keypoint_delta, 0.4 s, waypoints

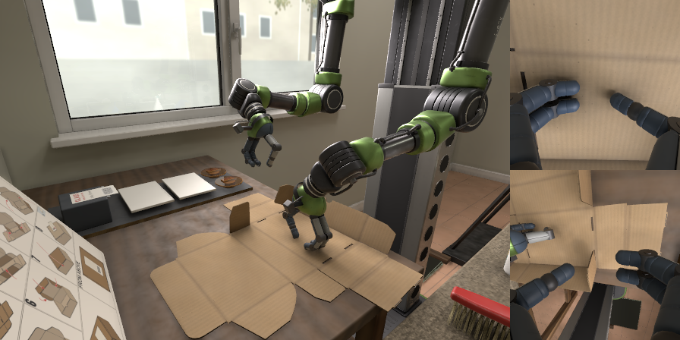R 18 262 762, 5 96 -28, -62 25 74, 45, tips 0 -32 129, 12 30 130, -12 31 130. L 112 405 588, -11 99 -7, -59 -1 81, 33, tips 0 26 129, 12 -25 131, -12 -25 130. Base. Camera 410, -1 34 94, 100 2 0

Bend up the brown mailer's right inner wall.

R458544527506509525513501521t500500500i500500500m500500500 L504509500496501506503501497t500502502i500500500m500494506 B500500500
